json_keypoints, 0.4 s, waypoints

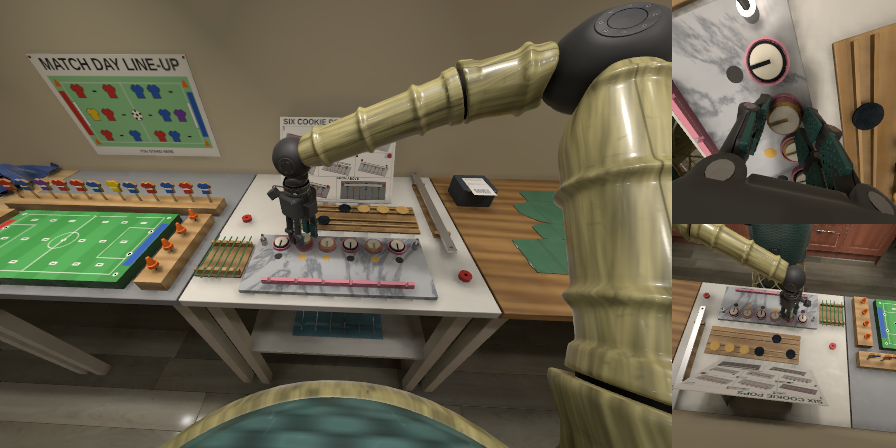R 593 116 60, 0 -1 -100, 83 -56 0, 42. Camera 134 3 502, 75 3 -66, 4 -100 0
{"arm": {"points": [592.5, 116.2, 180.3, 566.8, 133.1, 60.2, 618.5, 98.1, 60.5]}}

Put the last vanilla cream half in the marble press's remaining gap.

{"arm": {"points": [593.1, 116.1, 165.4, 568.7, 132.4, 45.2, 617.7, 98.5, 45.5]}}
